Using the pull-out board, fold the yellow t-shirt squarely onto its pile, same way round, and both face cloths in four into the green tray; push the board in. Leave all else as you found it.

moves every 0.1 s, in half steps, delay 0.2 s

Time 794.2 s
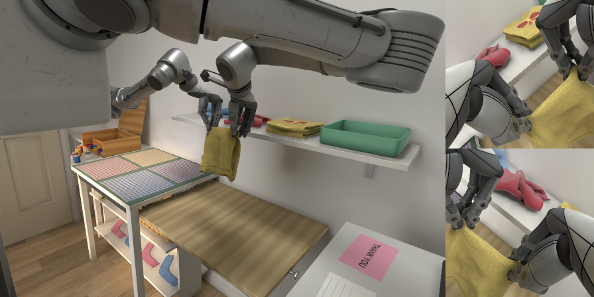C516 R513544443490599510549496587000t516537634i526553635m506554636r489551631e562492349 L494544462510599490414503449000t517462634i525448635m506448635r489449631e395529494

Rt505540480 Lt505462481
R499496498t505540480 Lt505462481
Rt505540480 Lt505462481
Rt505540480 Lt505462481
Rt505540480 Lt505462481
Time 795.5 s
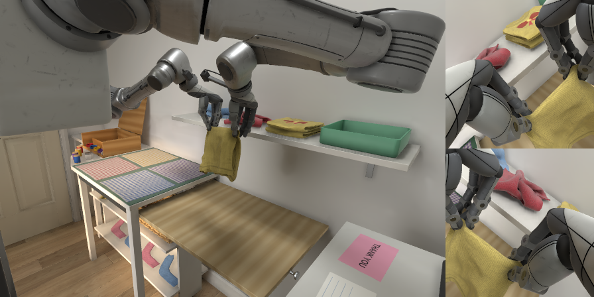C516 R514543443490599510549496587000t516537634i526553635m506554636r489551631e562491348 L494543462510599490414504449000t517462634i525448635m506448635r489449631e396529494

R518446478508498494500t505540481 L516446477508498494500t505462481
R518446480508500494500t505540481 L516446479506498493500t505462481
R518446480506500493500t505539481 L516446479506500493500t505462481
R516446479506500493500t505539480 L517446482508500494500t505462481
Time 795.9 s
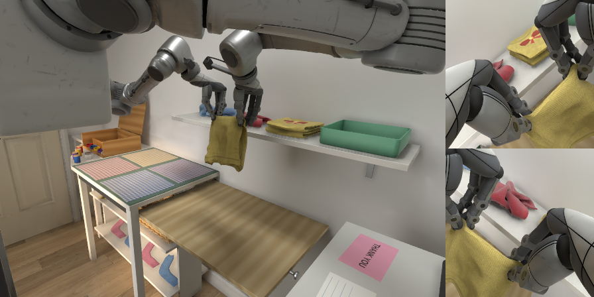C516 R518532440495599515548489587000t516537634i526553635m506554636r489551631e564484342 L498533458514599496415510449000t517462634i525448635m506448636r489449631e405526494

R518446480506498493500t505539480 L518446480508500494500t505462481
R516446479506498493500t505539480 L516446479508498494500t505462481e548470500
R517448482508498494500t505539480 L516448479508498492500t505462481e543468501
R519448484508500494500t505539480 L519450482508500492500t505462481
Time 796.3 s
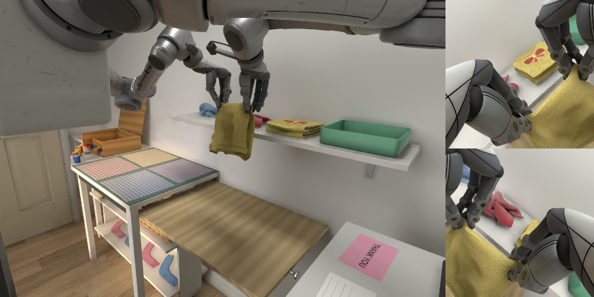C516 R522522436499598520547483587000t516538634i526553636m506554637r489551631e565476335 L503522455519598500416517449000t517462634i525448635m507448636r489449631e415521493

R522450485508500492500t505539480 L522450485506500493500t505462481
R528452489508500492500t505539480 L525452490508500492500t505462481
R531456493508500492500t505539480 L529454493508500492500t505462481
R534458496508500492500t505539480 L532456496509500490500t505462481
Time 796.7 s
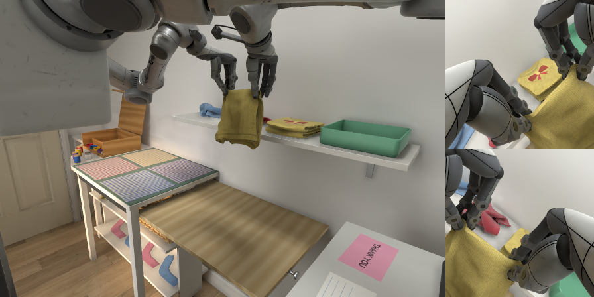C516 R527511433504597525546476586000t516538634i526553636m506554637r489551631e565469328 L507511451524597506417524449000t517462634i525448635m507447636r489449631e425515493

R534458496509500490500t505539480 L536458497509500490500t505462481
R534458496509500490500t505539480 L534460496511500490500t505462481
R534458496510500492500t505539480 L533458498511500490500t505462481
R534458496510500492500t505539480 L533458498508500492500t505462481
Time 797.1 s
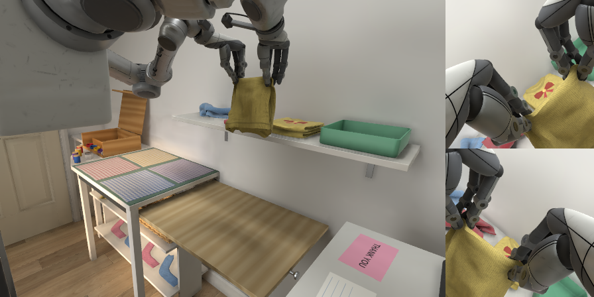C516 R535502432510595531544468584000t516538634i526553636m506554637r489551631e564464320 L515503450530595512419532451000t517462634i525448635m507447636r489449631e433509492

R534458496509500490500t505539480 L534458496508500492500t505462481e526466496
R534458496509500490500t505539480 L534458496509500490500t505462481e523464498
R525466498508500494500t505539480 L525466498508500492500t505462481
R511482499t505539480 Lt505462481
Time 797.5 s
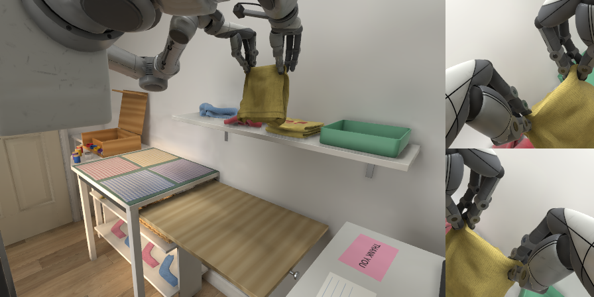C516 R543494432516592537542460582000t516538634i526554636m506554637r489551631e562461313 L523494450535592518421539453000t517461634i525447635m507447636r489449631e439502490

Rt505539480 Lt505462481
R496498501t505539480 Lt505462481
Rt505539480 Lt505462481
Rt505539480 Lt505462481
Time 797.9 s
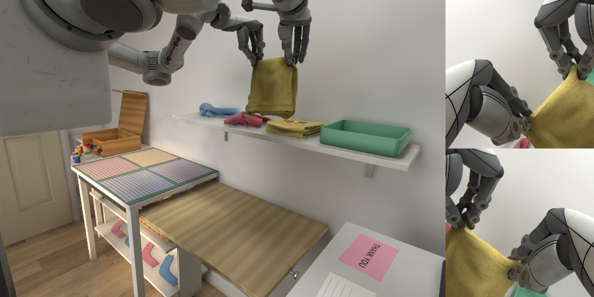C516 R547490431518590540541456580000t517538634i526554636m506554637r489551631e561459310 L527490450538590521422543455000t517461634i525447635m507447636r489449631e442498490

Rt505539480 Lt505462481
R494498498t505539480 Lt505462481
R494498500t505539480 L494496500t505462481
Rt505539480 L494496500t505462481
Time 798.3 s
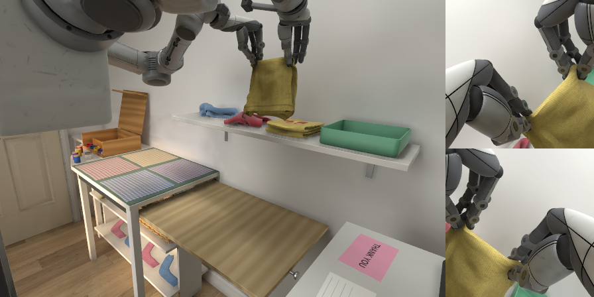C516 R547490431518590540541456580000t517538634i526554636m506554637r489551631e561459310 L527490450538590521422544455000t517461634i525447635m507447636r489449631e441498490

Rt505539480 Lt505462481
Rt505539480 Lt505462481
Rt505539480 Lt505462481
Rt505539480 Lt505462481
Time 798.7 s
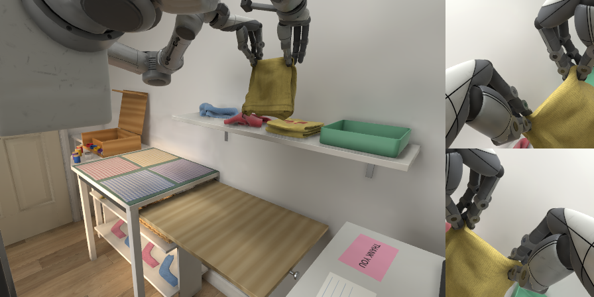C516 R547490432518590540541456580000t517538634i526554636m506554637r489551631e561459311 L527490450538590521422544455000t517461634i525447635m507447636r489449631e441498490

Rt505539480 Lt505462481
Rt505539480 Lt505462481
Rt505539480 Lt505462481
Rt505539480 Lt505462481
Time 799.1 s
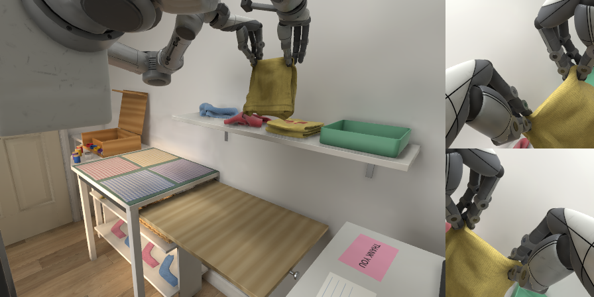C516 R547490431518590540541456580000t517538634i526554636m506554637r489551631e561459311 L527490450538590521422544455000t517461634i525447635m507447636r489449631e441498490

Rt505539480 Lt505462481
Rt505539480 Lt505462481
Rt505539480 Lt505462481
Rt505539480 Lt505462481
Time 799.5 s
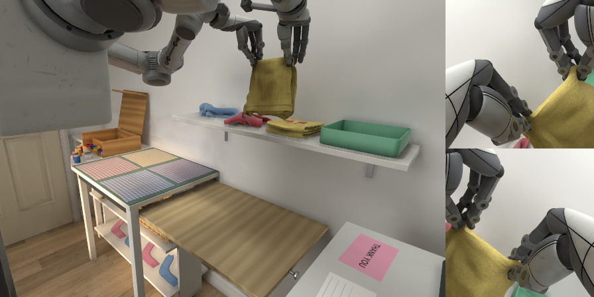C516 R547490432518590540541456580000t517538634i526554636m506554637r489551631e561459311 L527490450538590521422544455000t517461634i525447635m507447636r489449631e441498490

Rt505539480 Lt505462481
Rt505539480 Lt505462481
Rt505539480 Lt505462481
Rt505539480 Lt505462481
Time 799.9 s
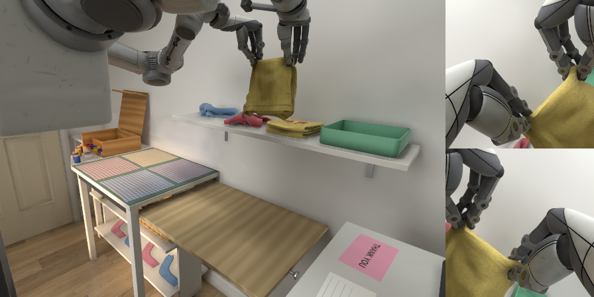C516 R547490432518590540541456580000t517538634i526554636m506554637r489551631e561459311 L527490450538590521422544455000t517461634i525447635m507447636r489449631e441498490

R508500510503498497500t505539480 L507500512503500497500t505462481
R525500529506498493500t505539480 L525502531506500493500t505462481
R540502545509500490500t505539480 L538502545509500490500t505462481
R545502551511500490500t505539480 L542502552511500490500t505462481
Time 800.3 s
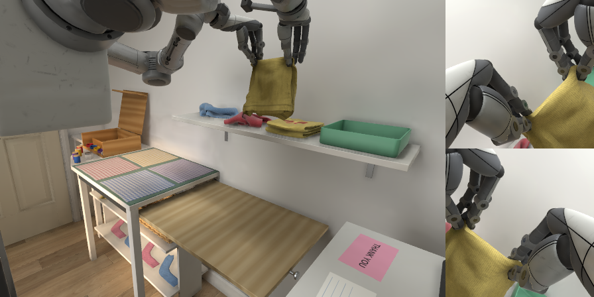C516 R547490432519590540540455580000t517538634i526554636m506554637r489551631e561460311 L528490450539590522422544455000t517461634i525447635m507447636r489449631e441498490

R543502550511498490500t505539480 L541504550511500490500t505462481
R541500548511498490500t505539480 L541502548509498488500t505462481e487498509
R542500546513500489500t505539480 L540500545511498488500t505462481
R542502546513500489500t505539480 L539500547511500488500t505462481
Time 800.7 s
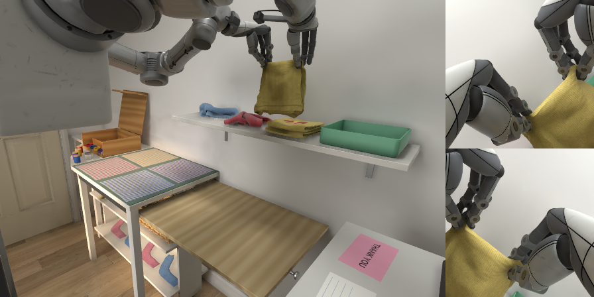C516 R557491442524586546537448577000t517538634i526554636m506554637r489551631e563464316 L537491460544586528425552458000t517461633i525447635m507447636r489449631e438499492

R542502546511500488500t505539480 L541502548511500490500t505462481
R543502548511500490500t505539480 L543502550509500488500t505462481
R541502548511500490500t505539480 L541502548509500488500t505462481e500502500
R540504545511500490500t505539480 L537504547511500490500t505462481
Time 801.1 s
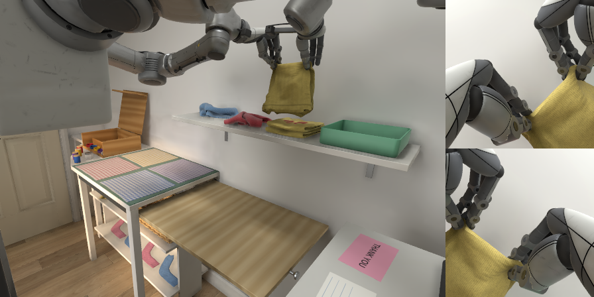C516 R566491452529580552532440573000t517538634i526554636m506554637r489551631e564470322 L546491470549580534429560462000t517461633i525447635m507447636r489449631e437498493

R535504540511500490500t505539480 L533504541511500490500t505462481
R530504535511500490500t505539480 L530506537509500490500t505462481
R527504532511500490500t505538480 L527508532508500492500t505462481
R525506531508500492500t505538480 L525508531508500492500t505462481
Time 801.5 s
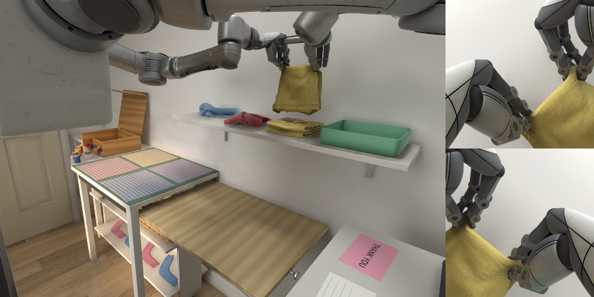C516 R576492462534574558529434569000t517538634i527554636m506554637r489551631e565475329 L556492480554574540433566466000t517461633i525447635m507447636r489449632e437499493

R524508529508500494500t505538480 L523508531506500491500t505462481e503506495
R524510529508500492500t505538480 L521510530506500491500t505462481e505504495
R522508528508500492500t505538480 L521508530508500492500t505462481
R522508528508500492500t505538480 L522508528508500494500t505462481
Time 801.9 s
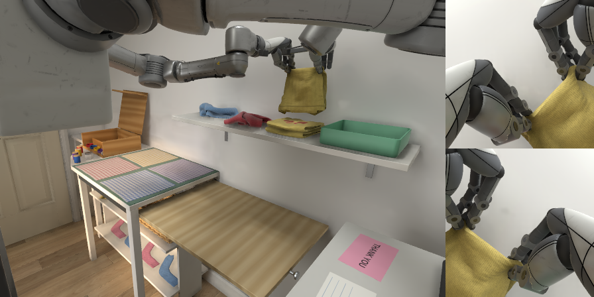C516 R582494469537569562525428565000t517539634i527554636m506554637r489551631e565480333 L562494487558569543437572469000t517461633i525447635m507447636r489449631e438501491

R515504520t505538480e495530528 L515506522505500495500t505462481
R506502508t505538480e496520514 L506502510t505462481
Rt505538480 Lt505462481
Rt505538480 L494494498501500498500t505462481
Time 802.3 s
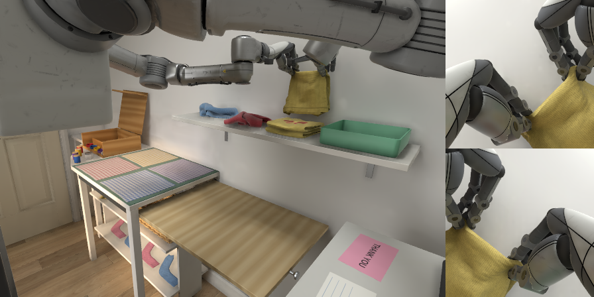C516 R587496475540564565521424562000t517539634i527554636m506554637r489551631e564486338 L567496492560565547440575473000t517461633i525447635m507447636r489449631e439502490

Rt505538480 Lt505462481
R496496501t505538480 L496498501t505462481
Rt505538481 Lt505462481
Rt505538481 Lt505462481
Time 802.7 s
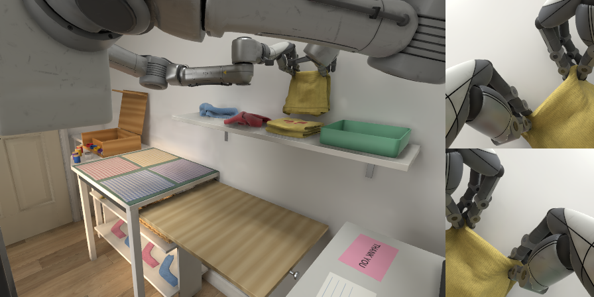C516 R587496475540564565521424561000t517539634i527554636m506554637r489551631e564487338 L567496493561564547441576473000t517461633i525447635m507447636r489449631e439502490

R498496501t505538480 Lt505462481
Rt505538480 L496496501t505462481
Rt505538480 Lt505462481
Rt505538480 Lt505462481
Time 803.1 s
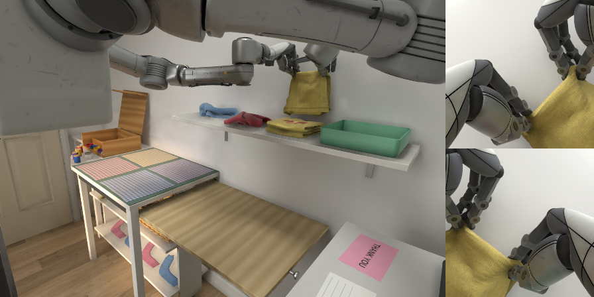C516 R588496475541564565521424561000t517539634i527554636m506554637r489551631e564486338 L568496493561564547441576473000t517461633i525447635m507447636r489449631e439502490

Rt505538481 Lt505462481
Rt505538481 Lt505462481
Rt505538480 L496498499t505462481
Rt505538480 Lt505462481
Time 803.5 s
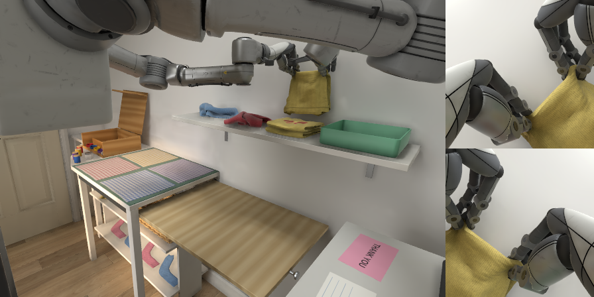C516 R588496475541564565521424561000t517539634i527554636m506554637r489551631e564486339 L568496493561564547441576473000t517461633i525447635m507447636r489449631e439502490

Rt505538480 Lt505462481
Rt505538480 Lt505462481
Rt505538481 Lt505462481
Rt505538481 Lt505462481
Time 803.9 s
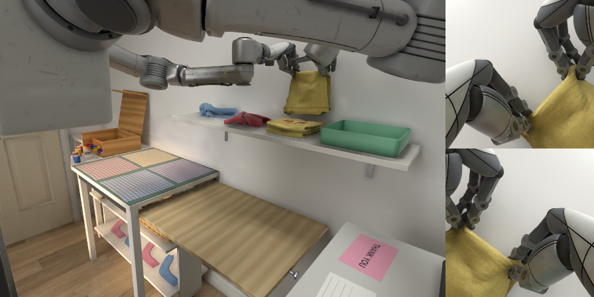C516 R588496475540564565521424561000t517539634i527554636m506554637r489551631e564486339 L568496493561564547441576473000t517461633i525447635m507447636r489449631e439502490

Rt505538480 Lt505462481
Rt505538480 Lt505462481
Rt505538480 Lt505462481
Rt505538480 Lt505462481
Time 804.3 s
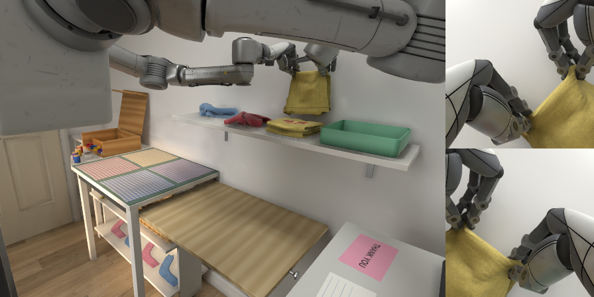C516 R588496475541564565521424561000t517539634i527554636m506554637r489551631e564486339 L568496493561564547441576473000t517461634i525447635m507447636r489449631e439502490

Rt505538481 Lt505462481
Rt505538481 Lt505462481
Rt505538480 Lt505462481
Rt505538480 Lt505462481
R496508501t505538480 L496508501t505462481
R498522501t505538480e494534509 L497522503498500499500t505462481
R499530504498500501500t505538481e493540513 L499532504498500501500t505462481
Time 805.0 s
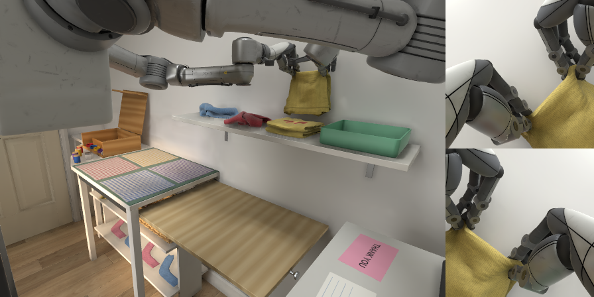C516 R588496475541564565521424561000t517539634i527554636m506554637r489551631e564486339 L568496493561564547441576473000t517461634i525447635m507447636r489449631e439502490

R501534504t505538481e492536514 L501532504t505462481
R501532504t505538480e491538512 L499532504499500502500t505462481
R499532502499500502500t505538480e491534510 L499532502498500501500t505462481
R496530499t505538480e494524509 L498530501t505462481
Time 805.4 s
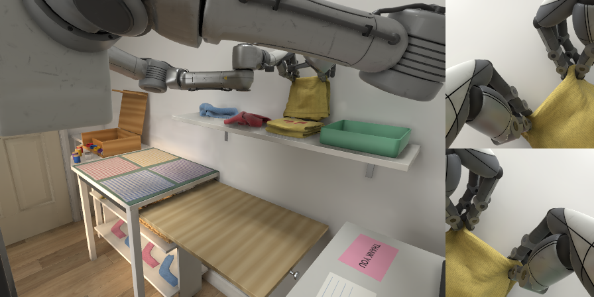C516 R588501476540565565522425562000t517539634i527554636m506554637r489551631e563493340 L568502494560565546440575472000t517461634i525447635m507447636r489449631e439505489

R494528498498500501500t505538480e494518507 L494528498498500501500t505462481
R491526494t505538480 L489526493t505462481
R487522488t505538480 L486524490t505462481
R483520485498500501500t505538480 L483520485498500501500t505462481
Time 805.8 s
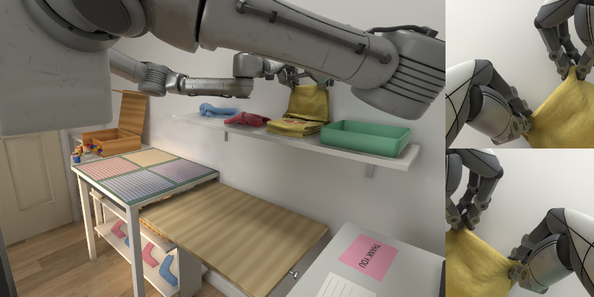C516 R588508476539566564523426563000t517539634i527554636m506554637r489551631e561499340 L569509494560566545439574471000t517461634i525447635m507447636r489449631e438508488

R480518482t505538480 L480516482t505462481
R480514480498500501500t505538480 L478514480498500501500t505462481
R479514478t505538480 L478514480t505462481e493508502
R478512480498500501500t505538480 L478514480497500503500t505462481
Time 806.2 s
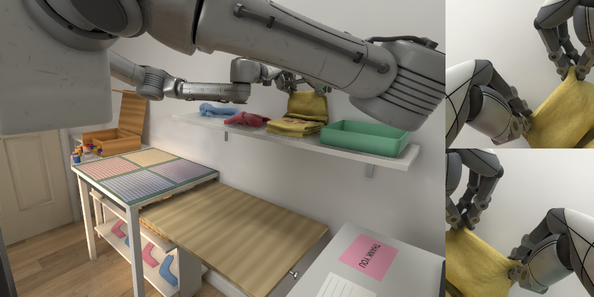C516 R586513473539568563524427564000t517539634i527554636m506554637r489551631e560502338 L566514491559567544439573470000t517461634i525447635m507447636r489449631e436512487

R476512479t505538480 L478512480t505462481
R476512479497500503500t505538480 L478512480497500503500t505462481
R476512479t505538480 L478512480t505462481
R478514480497498503500t505538480 L478512480497500503500t505462481
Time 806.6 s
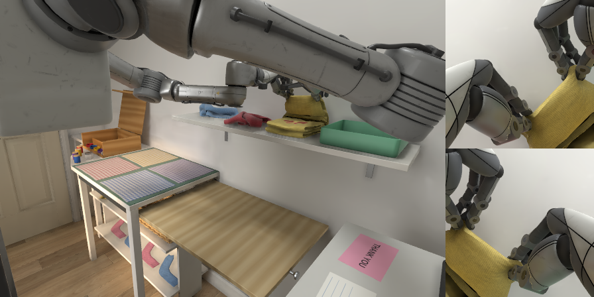C516 R582516469538569562525428565000t517539634i527554636m506554637r489551631e560505333 L562517487558569543438572469000t517461634i525447635m507447636r489449631e434514488

R478514480495498503500t505538480 L476514479497500503500t505462481
R479516478t505538480 L476516479497500503500t505462481
R476516479497500503500t505538480 L478516480497500503500t505462481
R478516480497500503500t505538480 L478514480495500503500t505462481
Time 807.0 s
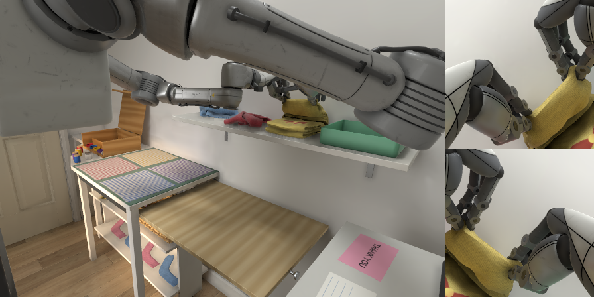C516 R578520465536571561526430567000t517539634i527554636m506554637r489551631e559506330 L558520482557571542436570468000t517461634i525447635m507447636r489449631e432517487

R478514480495500503500t505538480 L478516480495500503500t505462481e494506498
R480516480495500503500t505538480 L480516480497500503500t505462481
R480514482495500503500t505538480 L482516483497500503500t505462481
R482516483495500505500t505538480 L482516483495500505500t505462481
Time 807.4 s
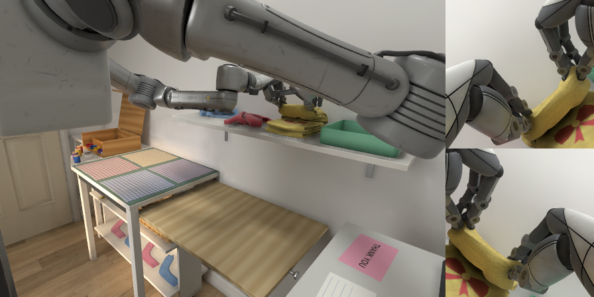C516 R574524461534573559527432568000t517539634i527554636m506554637r489551631e558507326 L554524478555573540434567466000t517461634i525447635m507447636r489449631e430519487

R482516483495500505500t505538480 L481516485495500505500t505462481
R482516483495500505500t505538480 L481516485495500505500t505462481
R481516485495500505500t505538480 L481516485495500505500t505462481
R483514485495500503500t505538480 L483514485t505462481
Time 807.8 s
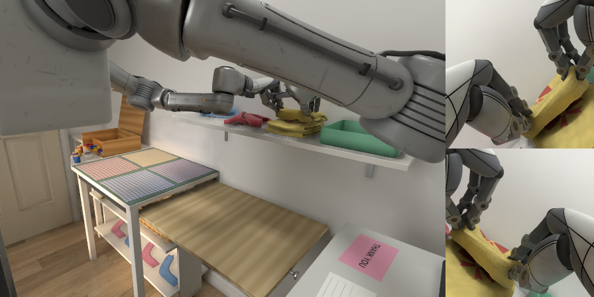C516 R571527457532576556530435570000t517539634i527554636m506554637r489551631e558508323 L551528475553576537432564464000t517461634i525447635m507447636r489449631e429521486

R483512485495500503500t505538480 L485512486497500503500t505462481
R485512486495500503500t505538480 L485512486495500503500t505462481
R487510488497498503500t505538480 L485512488495500503500t505462481
R487510488497498503500t505538480 L487512488497500503500t505462481e500500500
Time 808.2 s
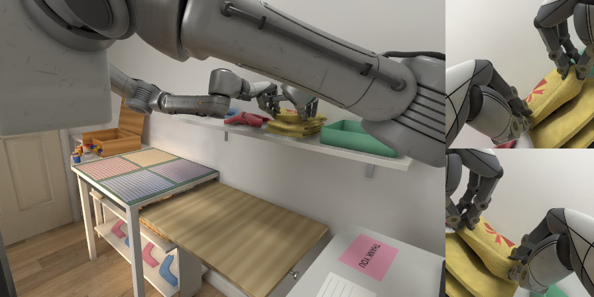C516 R568531454530579554532439572000t517539634i527554636m506554637r489551631e557508321 L548531472551579535431562462000t517461634i525447635m507447636r489449631e428524485

R487510488495500503500t505538480 L487510488497500503500t505462481
R490508491t505538480 L490508491497500503500t505462480
Rt505538480 Lt505463481
Rt505538480 Lt505463481
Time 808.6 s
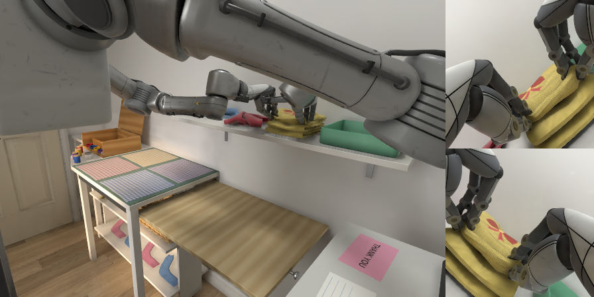C516 R566533451528581552533441574000t517539634i527554636m506554637r489551631e557508319 L546533469549580533430559461000t517461634i525447635m507446636r489449631e427524485

Rt505538480 Lt505463481
Rt505538480 Lt505463481
Rt505538480 Lt505463481
Rt505538480 Lt505463480
Rt505538480 Lt505462480
Rt505537482i492476488 Lt505463481i493523488r500499500
Rt503526489i495487494m500494495r500506500 L498502501t503475489i497512494m499505496r500494500
Rt500505498i499504499m501508498r500511500 Lt500495497i500493500m500491499r500489500
Rt499492501i500515500m501511498r500522502 Lt498509500i499483500m500488498r500478502
